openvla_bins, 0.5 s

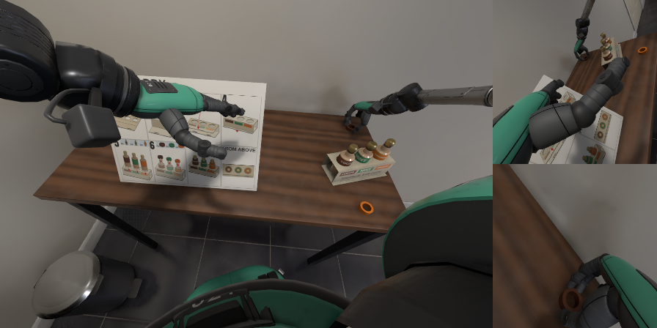R 428 -155 722, -4 59 81, -31 -78 55, 28, tips 15 23 124, 24 66 126, 6 68 125, -10 40 61, -21 39 55. L -90 -41 336, 7 52 85, -77 57 -29, 82, tips 116 -44 45, 27 -143 97, 3 -139 116, -7 -127 114, -17 -39 55. Base. Camera 487, 3 -60 -80

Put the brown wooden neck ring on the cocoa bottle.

130 99 89 130 126 126 36 128 128 128 128 128 128 128 128 128 128 129 126 128 129 126 128 128 128 128 128 128 216 128 128 128 128 128 128 128 128 128 128 128 128 128 128 128 128 128 128
